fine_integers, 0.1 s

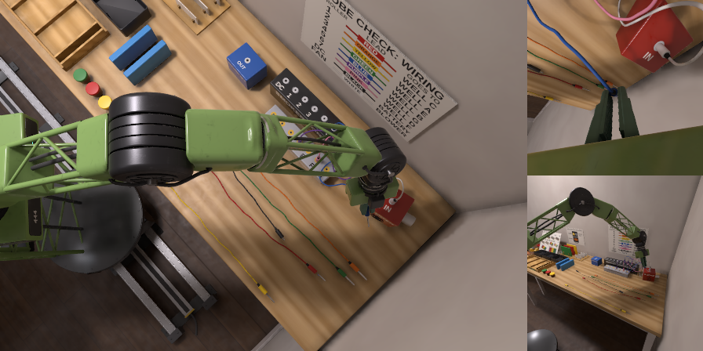R 1071 -178 158, 4 -43 -90, 100 8 0, 11. Camera 826 -223 1188, -1 17 -99, 99 -14 -3
107137,-17787,15757,18895,20477,-4222,1078

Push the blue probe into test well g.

108459,-15562,16339,22388,19665,-2604,0
